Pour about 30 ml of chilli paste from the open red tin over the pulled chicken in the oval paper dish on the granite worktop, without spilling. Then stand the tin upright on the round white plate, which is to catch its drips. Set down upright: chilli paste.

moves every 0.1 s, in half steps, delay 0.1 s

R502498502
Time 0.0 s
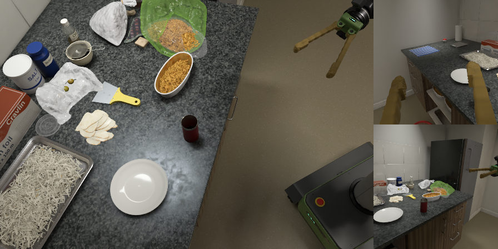C560 R573663385428517433431486571096e682551376

R492506502500502498500
R476518501501506496500
R451534500502512491500
R433548500503516487500
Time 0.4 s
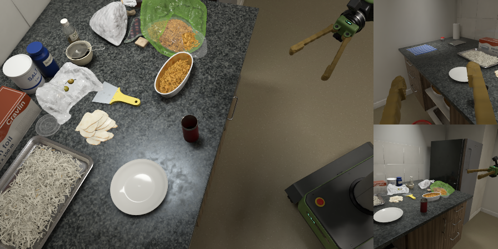C560 R567667385426520436434487574096e678552377

R418560499502520483500
R410568499504522481500
R405570498504524481500
R405572498504524481500
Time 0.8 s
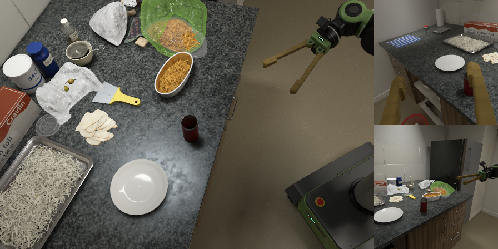C560 R549680384421530447443493582096e669554381

R405572498506524480500
R406572500506524480500
R407574498504524479500
R409574497504524479500
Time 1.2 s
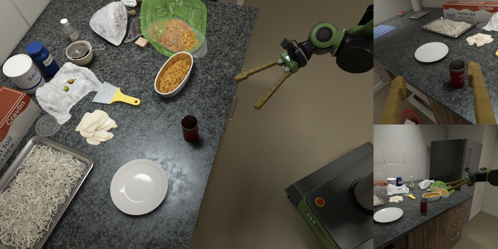C560 R528696384418543462457498590096e652560382

R411574497506524480500
R411576497506524480500
R418574497504522483500
R430568497503520485500
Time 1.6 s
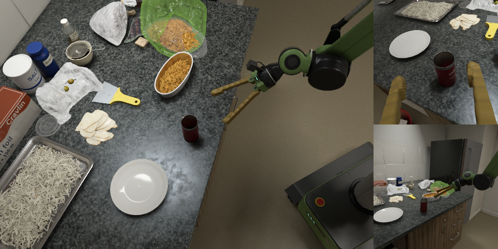C560 R508713383420556478473500596096e635568379

R448554497503516487500
R465538499502510489500
R482522500501506494500
hold
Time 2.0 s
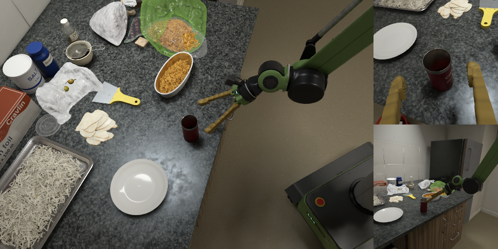C560 R497724382423563487483500599096e624575376

hold
hold
hold
hold
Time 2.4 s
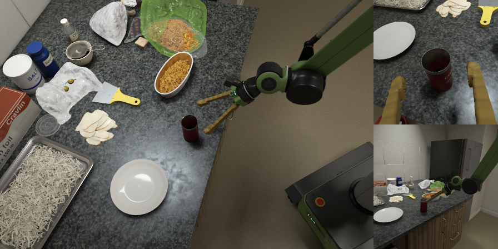C560 R497724382423563487484500599096e623576376

hold
R503496503
hold
hold
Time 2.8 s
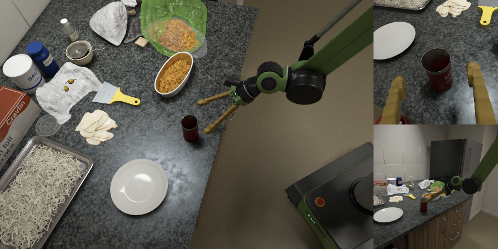C560 R497724382424563487484500599096e623576376

hold
R497512503
R489526504
R476542503
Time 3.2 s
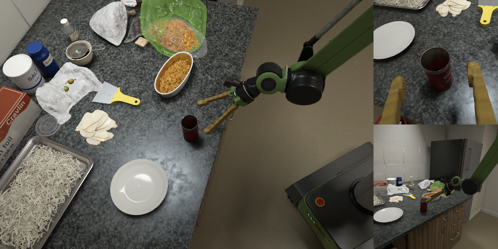C560 R496726382423563487484500599096e622577376

R469550499500500500484
R463552498
R462546496
R471532496
